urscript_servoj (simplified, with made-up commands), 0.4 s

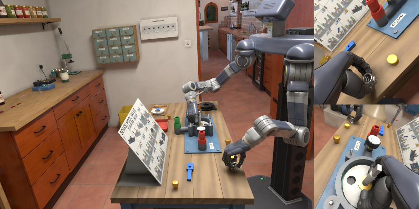R joints 52 49 -77 91 79 -75 -25, 443 -106 49, -26 13 -96, 50 86 -2, 26, tips 16 18 106, 17 75 108, 6 43 73, -10 40 64, -22 40 56. L joints 53 16 -29 101 39 -91 -50, 446 286 20, 1 0 -100, -82 57 -1, 21, tips 15 -28 124, 24 -63 126, 6 -63 125, -10 -40 63, -21 -40 57. Torso joints 566. Base. Camera 923 1073 659, -18 -92 -34, -97 23 -10
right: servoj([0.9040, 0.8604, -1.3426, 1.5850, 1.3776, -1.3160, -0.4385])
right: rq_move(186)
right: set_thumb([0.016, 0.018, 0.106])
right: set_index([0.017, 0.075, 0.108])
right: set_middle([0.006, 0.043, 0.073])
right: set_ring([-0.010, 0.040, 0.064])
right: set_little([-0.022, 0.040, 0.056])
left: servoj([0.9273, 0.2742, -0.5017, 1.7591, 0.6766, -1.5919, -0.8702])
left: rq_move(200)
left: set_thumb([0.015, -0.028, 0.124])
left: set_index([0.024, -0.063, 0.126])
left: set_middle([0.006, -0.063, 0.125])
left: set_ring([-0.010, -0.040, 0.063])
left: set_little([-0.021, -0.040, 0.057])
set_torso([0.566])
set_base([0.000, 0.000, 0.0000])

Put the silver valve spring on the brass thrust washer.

right: servoj([0.8892, 0.9045, -1.2989, 1.6232, 1.4060, -1.3592, -0.3839])
right: set_middle([0.006, 0.043, 0.074])
right: set_ring([-0.010, 0.040, 0.065])
right: set_little([-0.021, 0.040, 0.058])
left: rq_move(241)
left: set_thumb([0.016, -0.042, 0.120])
left: set_index([0.023, -0.055, 0.123])
left: set_middle([0.006, -0.056, 0.123])
left: set_ring([-0.010, -0.040, 0.060])
left: set_little([-0.021, -0.041, 0.054])
set_base([0.000, 0.000, -0.0001])
